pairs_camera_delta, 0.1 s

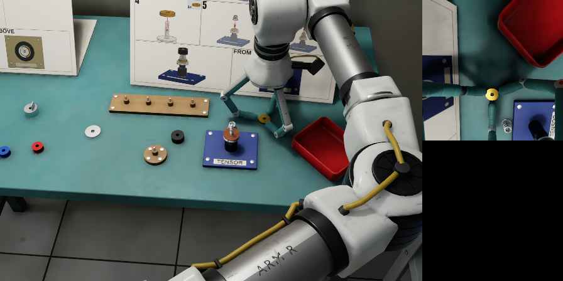R 105 -28 991, 2 62 78, -57 65 -50, 24, tips 0 -18 166, 16 10 167, -17 9 167. Base. Camera 1622, -1 -62 -78

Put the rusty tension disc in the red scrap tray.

position x=+0 y=-1 z=-2 grip=+4 thumb thumb_x=+0 thumb_y=-3 thumb_z=+1 index index_x=+2 index_y=+1 index_z=+0 middle middle_x=-2 middle_y=+2 middle_z=+0
